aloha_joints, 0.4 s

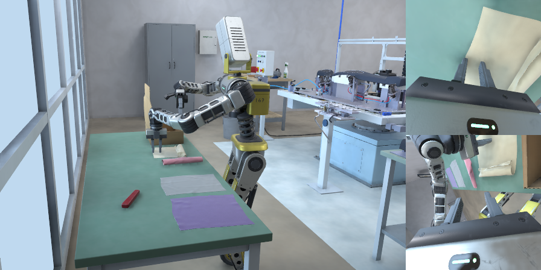R joints 40 72 -40 127 -61 60 -140, 336 -134 211, 1 82 -58, -1 -58 -82, 50. L joints 61 7 -73 72 59 -92 -27, 473 0 13, 0 0 -100, -100 -6 0, 27. Torso joints 453. Base. Camera 424 1893 580, -10 -96 -25, -99 10 2
[1.073, 0.123, -1.279, 1.256, 1.029, -1.614, -0.466, 0.25, 0.693, 1.257, -0.690, 2.216, -1.063, 1.039, -2.435, 0.46, 0.453, 0.000, 0.000, 0.000]

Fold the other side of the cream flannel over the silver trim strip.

[1.065, 0.131, -1.278, 1.259, 1.028, -1.601, -0.471, 0.12, 0.696, 1.255, -0.690, 2.215, -1.063, 1.041, -2.433, 0.46, 0.453, 0.000, 0.000, 0.000]
